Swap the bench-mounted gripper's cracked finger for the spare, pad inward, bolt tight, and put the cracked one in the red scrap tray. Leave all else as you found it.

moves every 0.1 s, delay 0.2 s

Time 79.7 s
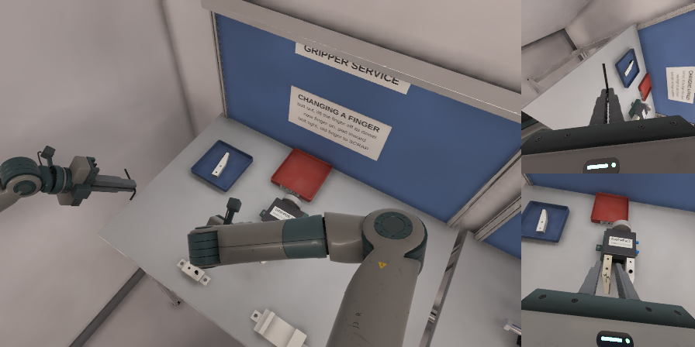C554 R498706351534579551584500445033e556633307 L411695379560570539559429538005e308662295

R501516504
R501513503
hold
hold
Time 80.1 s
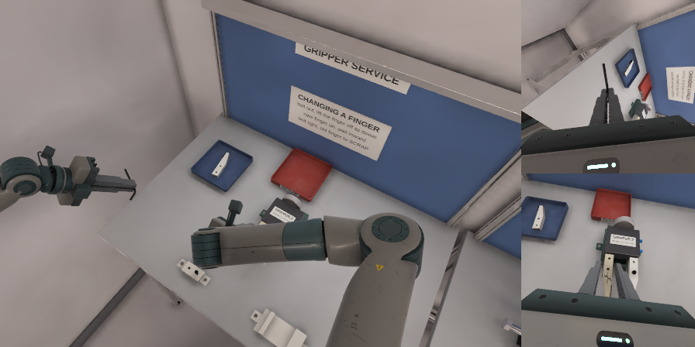C554 R499711352533579551584500446033e557636306 L411695379560570538559429538005e308662295

R499501499
R499501499500500500466
hold
hold
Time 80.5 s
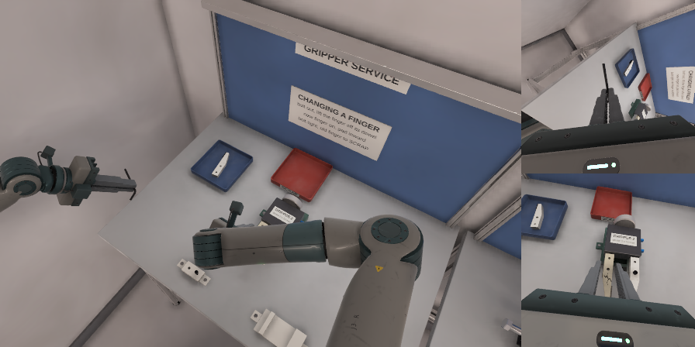C554 R499712352533579552584500446028e557636306 L411695379560570538559429538005e308662295

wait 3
R499495499
R499489500
R500480502
R503474506
